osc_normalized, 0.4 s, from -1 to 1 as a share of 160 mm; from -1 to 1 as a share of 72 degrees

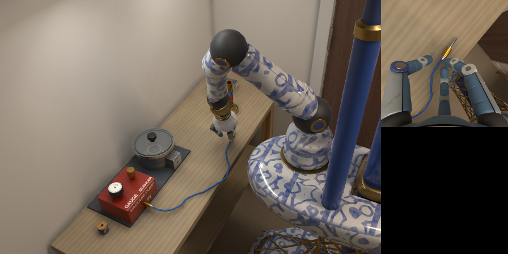R 376 -89 54, 1 -34 -94, -98 -20 6, 21, tips 0 -35 146, 11 0 148, -7 4 146. Base. Camera -144 919 1066, 44 -63 -64, -86 -51 -9

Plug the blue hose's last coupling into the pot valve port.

[-0.024, -0.106, -0.058, -0.002, -0.002, -0.004, 0.71, 0.000, 0.000, 0.000, 0.000, 0.000, 0.000, 0.000, 0.000, 0.000, 0.000, 0.000, 0.000]
